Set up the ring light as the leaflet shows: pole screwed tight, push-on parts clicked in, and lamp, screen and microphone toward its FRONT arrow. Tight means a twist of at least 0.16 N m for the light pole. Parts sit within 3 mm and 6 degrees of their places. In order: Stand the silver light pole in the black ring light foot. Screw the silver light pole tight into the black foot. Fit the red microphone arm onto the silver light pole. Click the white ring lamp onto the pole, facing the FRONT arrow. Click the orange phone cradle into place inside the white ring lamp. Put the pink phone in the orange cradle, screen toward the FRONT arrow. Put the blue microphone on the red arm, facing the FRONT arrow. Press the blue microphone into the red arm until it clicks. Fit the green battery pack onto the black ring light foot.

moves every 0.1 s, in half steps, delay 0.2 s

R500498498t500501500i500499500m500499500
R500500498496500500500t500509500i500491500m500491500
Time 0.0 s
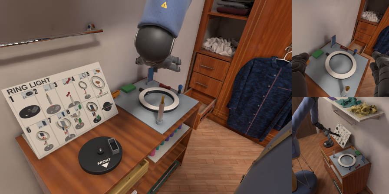C533 R520572425514550585599497486152t500408677i515590678m485590678e539429379

R502502496490498499500t500512500i500488500m500488500
R504506496480496501500t500511499i500489499m500489499
R508512498470496500500t500508499i500490499m500490499
R512520499462494498500t500506500i500489500m500489500e591468583
R516528497456488498500t500506500i500488500m500488500e603472590
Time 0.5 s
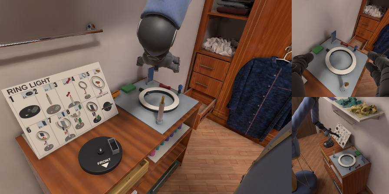C533 R521575425512562578599495488130t500422676i515575678m485575678e549425389

R519536491452484495500t500506500i500488500m500488500e614490613
R527550487450478491500t500507500i500488500m500488500e617514631
R531560486448472491500t500508500i500488500m500488500e619532633
R527556483450472495500t500509500i500488500m500488500
R521548481450474499500t500509500i500488500m500488500
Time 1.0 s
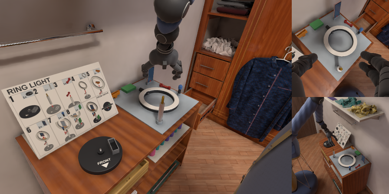C533 R526586423507586551599488506105t500431677i515558678m485558678e571423411

R513550481448476501500t500509500i500488500m500488500
R507552482446480503500t500510500i500488500m500488500
R503562486458486504500t500510500i500488500m500488500e584602603
R501568490476492503500t500510500i500489500m500489500e551620593
R500558492488498501500t500512500i500495500m500495500e528612572
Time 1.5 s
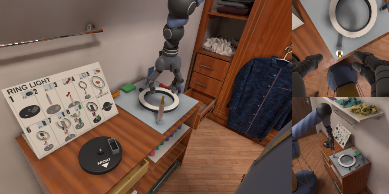C533 R530602417500600505595498532069t500447677i515539678m485539678e604443446

R500540496t500512500i500496500m500496500e521586551
R500518496t500512500e512552529
Rt500506499i500494499m500494499e507524512
R500498496t500502500i500499500m500499500
Rt500507499i500496499m500496499
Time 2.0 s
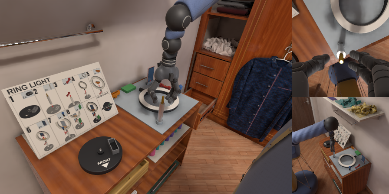C533 R530612417500600500594500533046t500463677i515532678m485532678e608460457

Rt500503500i500502500m500502500
hold
hold
hold
hold
hold
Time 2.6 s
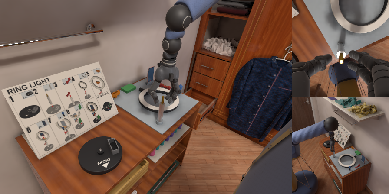C533 R530612417500600500594500533041t500468676i515531678m485531678e608461457

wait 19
R500496496
hold
R500496496
hold
hold
R496504502e502518508
R494514506500498498500e503536518
R498526504e505558526
R500534500e508570531
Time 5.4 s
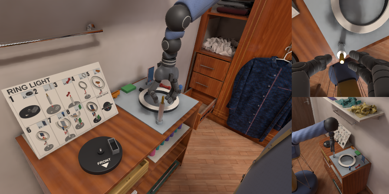C533 R530614417500600500594500534041t500468676i515531678m485531678e608464459

R500532498e509564527
R500524496e505548518
R500512496500500500500
hold
hold
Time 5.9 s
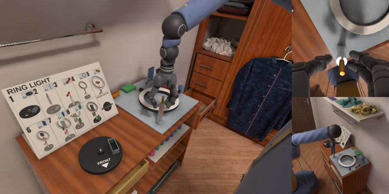C533 R530621417501600499594500534041t500468676i515531678m485531678e608477464

hold
R500496500
R500496500500502502500t500503500i500497500m500497500
Rt500511500i500489500m500489500
Rt500511500
Rt500511500i500489500m500489500
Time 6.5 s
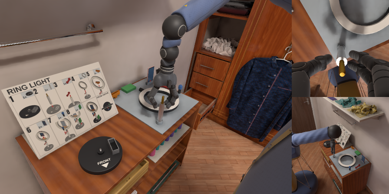C533 R530621418500600499594500533034t500471676i515528678m485528678e610477464

Rt500501500i500499500m500499500
Rt500505498i500496499m500496499
Rt500509496i500494497m500493497
Rt500511496i500492497m500492497
R498496498m500492498
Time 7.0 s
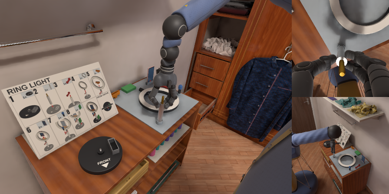C533 R530621418500600499594500533016t500480676i515519677m485520677e610477464

R498488498i500493498m500492498
R500478498
R500466496
R500460496t500510497m500491497
R500464498t500511496i500492498
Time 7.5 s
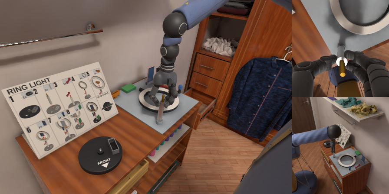C533 R530617418500600499594501533015t500481675i515518677m485519678e611475463

R500474498m500490497
R500486498t500511496
hold
hold
hold
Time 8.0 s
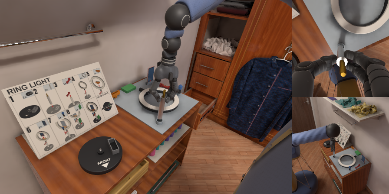C533 R530612418500600499594501533015t500481676i515518677m485519678e613472463

R489494487500494500500
R477490477502488500500
R460488462502478500500e451486485
R445486449502470500500e435484480
R428482434502460502500e416484469
R416480423502450502500e402482460
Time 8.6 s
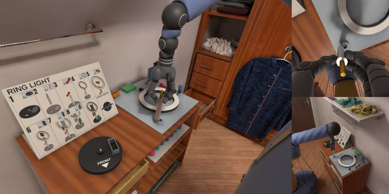C533 R523611412500600500590501545015t500481676i515518677m485519678e602469459

R408482419502446500500e391484452
R403486416502444500500e385486443
R403492414504444500500e383490435
R403492414504444500500e388492430
R403488414502448498500e396492426
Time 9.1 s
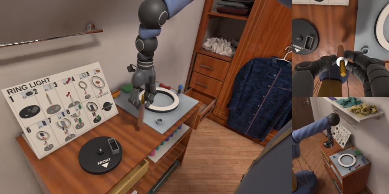C533 R500607392499600501559499581015t500481676i515518677m485519678e571464444

R405484415500452498500e406492425
R409480417500454500500
R414482421500458500500
R435506438500470500500
R456532459498480500500
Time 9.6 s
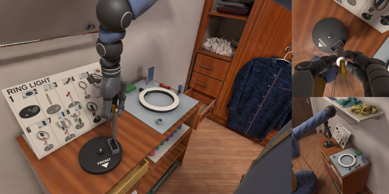C533 R474604369500600503516497599015t500481676i515518677m485519678e546461423

R479540481
R494532494
R500516498500500502500
R502502498
hold
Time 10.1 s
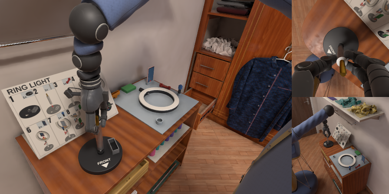C533 R466611362501600502503498600015t500481676i515518677m485519678e538466418

hold
hold
R496498500
R496498502502500498500
R498502502
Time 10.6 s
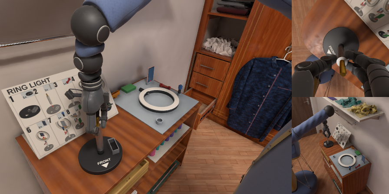C533 R466612362500600502503498600015t500481676i515518677m485519678e538467419

R498508498
R500510498
R500508498
R500508498
R500508496
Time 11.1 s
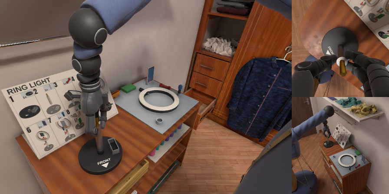C533 R465613362501600503503497600015t500481676i515518677m485519678e537468418

R500496498
Rt500510496i500492497m500489496
hold
hold
hold
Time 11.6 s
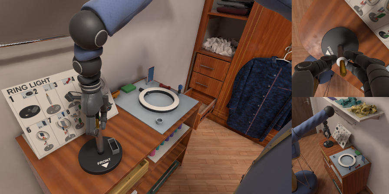C533 R465614363501600503503497600014t500482676i515517677m485519678e537469418

hold
R498498496498500500500
R498498496496500500500t500513495i500490496m500487495
R498496496496502500500t500514495i500489496m500486495
R498498496498506502500
R498498496500520502500
R496498496500538500500
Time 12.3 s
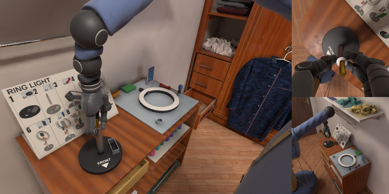C533 R465614362501600500504500600014t500482676i515517677m485519678e538470420

R496498496500564500500
R496498496500588500500
R496498498500598502500
R498498498502600502500e501538518
R498498496502602500500
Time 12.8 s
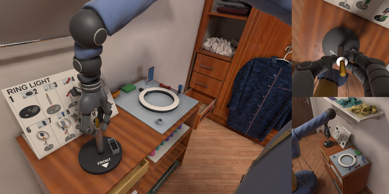C533 R465614363501600500548500588014t500482676i515517677m485519678e538475423

R498498496500602500500
R498498496500602502500
R498498496502602502500e501542516
R500498496502602500500
R498498494500600500500e501536512
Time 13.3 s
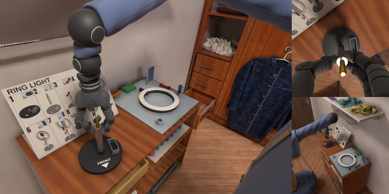C533 R464614364501600500600499504014t500482676i515517677m485519678e540487430

R498498494500600502500
R500498494500602502500
R500498494500602500500
R498500492502598500500e498532506
R498498492502596500500e498528504
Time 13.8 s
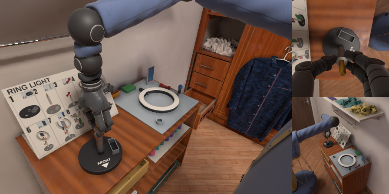C533 R465614364501600500563500422014t500482676i515517677m485519678e541497433

R498498492500598502500e502530506
R498500494500598502500e502526506
R498498494500594502500e498492496
R496498494500590500500
R496498492500588500500e498512500
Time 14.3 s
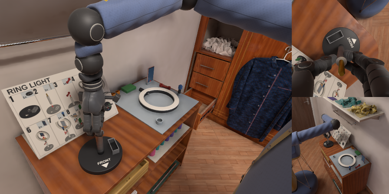C533 R466614364501600500478500402014t500481676i515516677m485518678e541500434

R496498494500588502500e500514502
R498500494502590502500e498492498
R498498494500594502500t500516493i500492496m500489495e498492496
R496498492500596502500
R498498494500592502500
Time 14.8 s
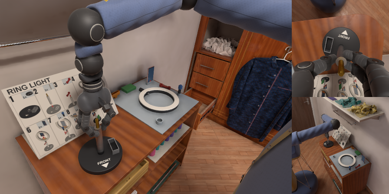C533 R466614364501600501413501450014t500480677i515515677m485517677e541500434

R496498494500590502500e498508500
R496498494500580500500e495460488
R496498494500566500500e495436482
R496498494500544502500e497448484
R498498494500522502500t500515494i500493498e499466490
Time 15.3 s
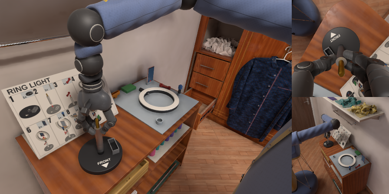C533 R466615363501600500404501527014t500480676i515516676m485517677e540495432

R498498496t500507498i500496499m500494498
R498498496500500500500t500499500i500499500m500499500
R498498496500488500500t500498500i500501500m500501500
R498498496500472500500t500497500i500503500m500503500e498492496
R500498496500446500500t500497500i500504500m500504500
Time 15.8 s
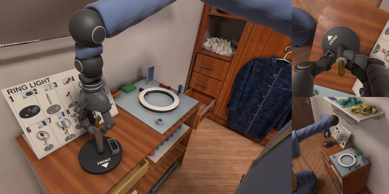C533 R466614363501600500409501541015t500480676i515516677m485518677e540490431

R500498498500422500500e499474490
R500498500500408500500
R498498500498404500500t500499500i500503500m500501500e499466486
R500498502500402498500m500501500
R498496500500402500500m500501500
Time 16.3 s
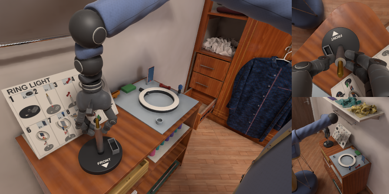C533 R466615363501600500403501477024t500475676i515520677m485522678e539482428

R498496500498402500500i500502501e497466482
R500498500500402498500m500501500
R498498498500400500500
R498498498500398500500t500499500e493466474
R496496500500398500500
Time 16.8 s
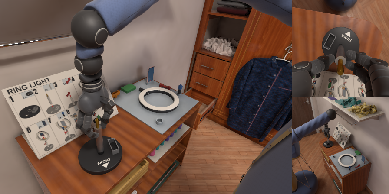C533 R465615364501600500459501409026t500475676i515524678m485524678e538473422

R498496496500398498500i500501500e492464469
R498498496500398498500e492464467
R498498496498398500500e492464465
R498498496498398500500
R498498496500398500500e492466463
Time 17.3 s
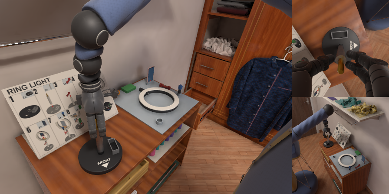C533 R465614363501600500551500414028t500474676i515524678m485524678e537461413

R498498496500400500500
R498496496500400500500e490466457
R500498496500398500500
R500498496500396498500
R500498496500396498500e491470453
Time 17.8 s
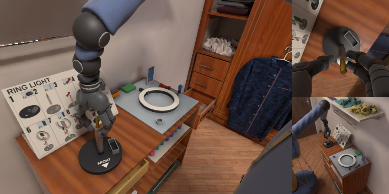C533 R464615363501600500600499492028t500474676i515525678m485524678e535451402

R500496496498394500500
R502496496498394500500e491470449
R502496498500394500500
R502498496500394500500
R502498496498398500500e491480447
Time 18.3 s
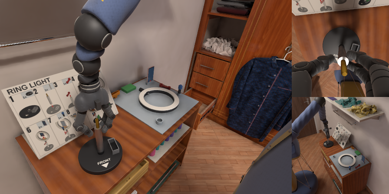C533 R464614362501600500569499572028t500474676i515525678m485524678e533444391

R502498498498406500500e495492476
R504498498500412500500e496500494
R504498500500414500500e500506508
R504498500500414498500e498504504
R502498500500420498500e498504502
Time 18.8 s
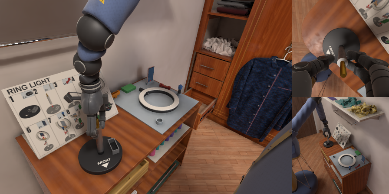C533 R465615362500600500477500597028t500474676i515525678m485525678e532439381

R500496498500434500500e501510516
R502498498500452500500e504516534
R502498498500474500500e502518534
hold
R500498498500498500500
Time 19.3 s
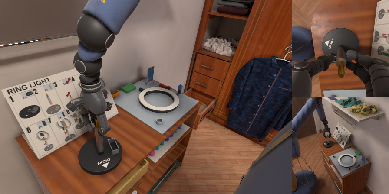C533 R465614362501600500426500567028t500474676i515525678m485525678e532441386

hold
hold
R502500498e501514518
R504500500t500504500i500496500m500497500e502518530
R504500500500502500500t500507500i500494500m500494500e502520532
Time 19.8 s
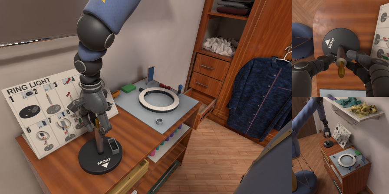C533 R465614362501600500424501565028t500474676i515525678m485525678e533442387

R502500498500508500500t500504499i500497499m500497499e502522532
R500500496500520500500t500502500i500498500m500498500e505538552
R500498496502536500500i500496500m500501500e508552573
R500498498502564500500t500499501
R500500498500590500500t500499500i500496500
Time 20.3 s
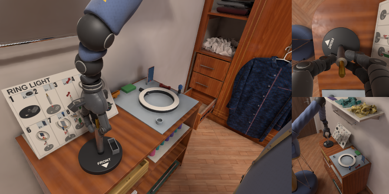C533 R466615362501600500432501573020t500479676i515520678m485522678e535449400

R498498496500600500500t500505498i500498499m500496499
R498498496502602500500t500512495i500493497m500491497
R500498496502602500500t500517493i500489495m500487495
R500498498502602500500i500488495
R500498498502600500500t500514495m500487496e504540532
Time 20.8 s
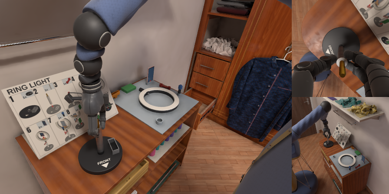C533 R465615362501600500510500600015t500482675i515517678m485521677e536461412

R500498498502600502500
R502498496500602502500e504542530
R502498496500602500500
R502500496500602500500
R502498496502602500500
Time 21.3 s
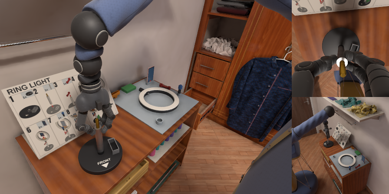C533 R465615363500600500587500550014t500482675i515517677m485520677e538471421

R502498494502602500500e499542518
R502500494500600500500
R500500494500598500500e501526512
R500500494500592500500e498516504
R500500492502588500500
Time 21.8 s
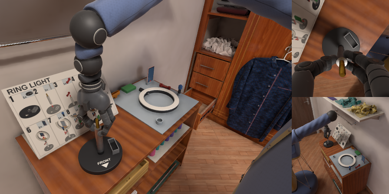C533 R465615364500600500591500459014t500482676i515516677m485519677e540481427

R500500492500590500500
R500500494500594500500e501536514
R500500492500596500500
R500500492502596500500
R500500492500596500500e501536512
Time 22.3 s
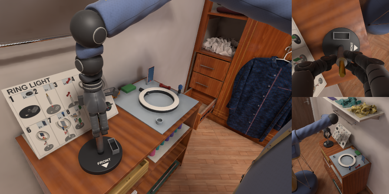C533 R466615364501600500528500404014t500482676i515516677m485519677e540488431

R498500492500596502500
R498500492500596502500
R498500494500598500500
R498500492500598500500e498530504
R498500492502596500500
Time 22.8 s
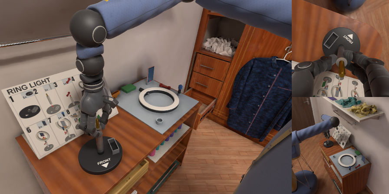C533 R466615364500600500441500419014t500481676i515516677m485519677e541498434

R498500494502596502500
R498500494500594502500
R498500494500590500500e498496498
R498500494500582500500e495460488
R498500494502568500500t500515493i500490496m500489496e493450484
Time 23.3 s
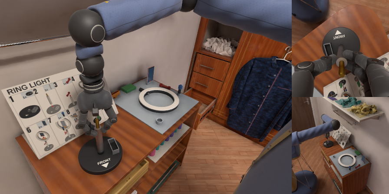C533 R466615363501600500400501495013t500482676i515516677m485519677e541503435

R498500496502548502500e497458488
R498500496500526502500
R500498498t500508497i500495498m500494498
Rt500501500i500499500m500499500
R500500498500488500500t500499500i500501500m500501500
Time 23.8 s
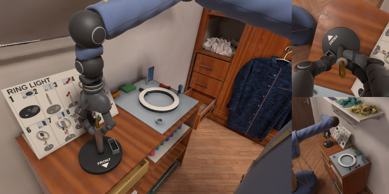C533 R466615363500600500409500540014t500482675i515516677m485519677e541494433

R500500498500474498500t500498500i500502500m500502500e496490494
R500498498500452498500t500497500i500504500m500504500
R498498498500426500500t500497500
R500498500500410500500e499470490
R500498500500404500500m500499500
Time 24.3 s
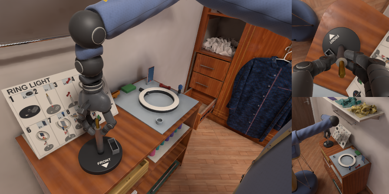C533 R466615363501600500401501515021t500478676i515520677m485523678e540491431

R500496500500402500500t500498500i500503500m500499500e499468488
R498498500500402500500m500501500
R498498500500404498500m500501500e497464484
R498498498498404498500t500499501i500502501
R498496498500402500500t500499501e495466480
